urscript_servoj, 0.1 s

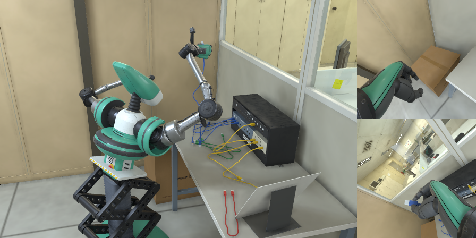R joints 151 46 -69 98 -108 78 -42, 526 -107 1388, 66 75 -10, 74 -66 -13, 1, tips 15 35 123, 18 57 126, 7 45 62, -10 43 55, -22 42 50. L joints 107 88 -64 129 -109 92 -99, 490 345 961, 14 -17 -98, -76 -65 0, 14, tips 15 -27 124, 15 -68 126, 6 -43 74, -10 -40 66, -21 -39 59. Torso joints 118. Base. Camera -853 -1338 1776, 63 66 -41, 72 -69 0
servoj([2.6436, 0.7991, -1.2069, 1.7187, -1.8852, 1.3682, -0.7306]) # right
rq_move(251) # right
set_thumb([0.015, 0.035, 0.123]) # right
set_index([0.018, 0.057, 0.126]) # right
set_middle([0.007, 0.045, 0.062]) # right
set_ring([-0.010, 0.043, 0.055]) # right
set_little([-0.022, 0.042, 0.050]) # right
servoj([1.8655, 1.5369, -1.1090, 2.2477, -1.8956, 1.6111, -1.7249]) # left
rq_move(218) # left
set_thumb([0.015, -0.027, 0.124]) # left
set_index([0.015, -0.068, 0.126]) # left
set_middle([0.006, -0.043, 0.074]) # left
set_ring([-0.010, -0.040, 0.066]) # left
set_little([-0.021, -0.039, 0.059]) # left
set_torso([0.118])
set_base([0.000, 0.000, 0.0000])

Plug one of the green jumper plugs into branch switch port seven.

servoj([2.6473, 0.7491, -1.1893, 1.6226, -1.8514, 1.3431, -0.8001]) # right
rq_move(255) # right
set_thumb([0.020, 0.056, 0.115]) # right
set_index([0.020, 0.034, 0.115]) # right
set_middle([0.007, 0.045, 0.063]) # right
set_ring([-0.010, 0.043, 0.056]) # right
set_little([-0.021, 0.041, 0.051]) # right
set_thumb([0.015, -0.026, 0.124]) # left
set_base([0.000, 0.000, 0.0001])
